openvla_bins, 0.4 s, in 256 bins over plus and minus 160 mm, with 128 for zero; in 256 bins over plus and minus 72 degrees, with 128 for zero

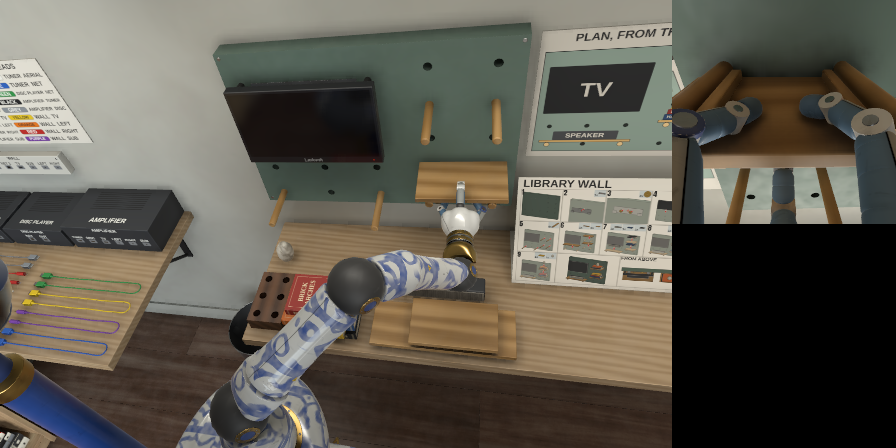R 308 -83 1196, 17 -76 62, -93 -33 -15, 27, tips 0 -29 146, 24 9 147, -10 5 139. Base. Camera 1186, -18 -66 -73

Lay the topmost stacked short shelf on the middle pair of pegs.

128 128 128 128 128 128 59 128 126 130 123 135 128 112 136 133 128 128 128
